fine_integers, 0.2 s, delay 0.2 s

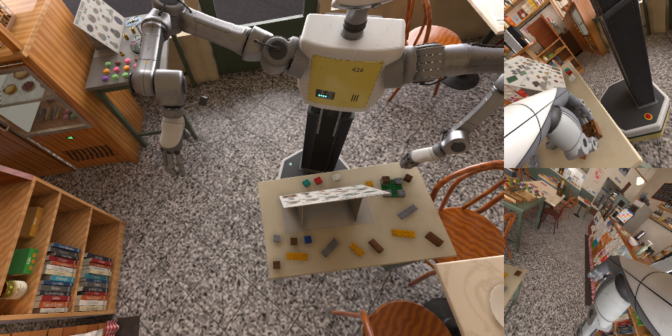R 502 -438 557, 0 0 -100, 100 0 0, 104, tips 9 -10 133, 25 112 135, 6 113 135, -11 113 131. L 79 415 55, 0 0 -100, -30 95 0, 26, tips 15 -30 134, 26 -71 135, 6 -71 135, -11 -44 65. Base. Camera 834 -46 1268, -42 -21 -88, -26 96 -11
50225,-43850,55668,22192,22229,43,10370,876,-997,13307,2487,11226,13492,650,11269,13534,-1136,11309,13134,7878,41505,5478,-4751,31054,13,2550,1517,-2972,13377,2554,-7146,13530,619,-7140,13494,-1074,-4372,6476,0,0,0

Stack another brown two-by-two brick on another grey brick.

50293,-43871,55639,22195,22234,36,10370,877,-993,13308,2491,11222,13493,654,11266,13535,-1140,11305,13136,15210,37854,8701,-4265,31174,-38,1062,1820,-6184,12165,2345,-5477,13011,565,-5476,12801,-1077,-4538,6075,4,2,-3
